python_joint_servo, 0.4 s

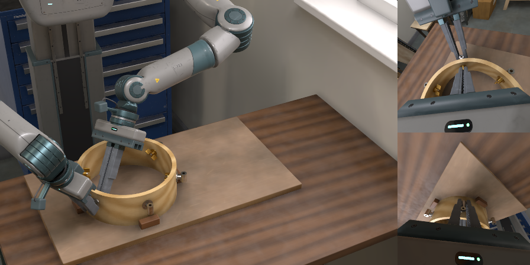R joints 79 21 -96 50 -65 79 80, 711 -132 78, -26 38 -89, -83 -56 0, 15. L joints 73 20 -95 97 45 -49 33, 676 -86 91, 44 -47 -77, -82 -56 -13, 2. Torso joints 825. Camera 1919 -360 1152, -75 32 -58, 39 92 1
right.servo_j([1.374, 0.368, -1.672, 0.879, -1.127, 1.380, 1.388])
right.gripper.move(0.015)
left.servo_j([1.270, 0.348, -1.665, 1.691, 0.787, -0.856, 0.577])
left.gripper.move(0.002)
torso.move(0.825)

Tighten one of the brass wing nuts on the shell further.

right.servo_j([1.373, 0.368, -1.672, 0.881, -1.126, 1.378, 1.391])
right.gripper.move(0.000)
left.servo_j([1.255, 0.297, -1.718, 1.766, 0.491, -1.042, 0.675])
left.gripper.move(0.000)
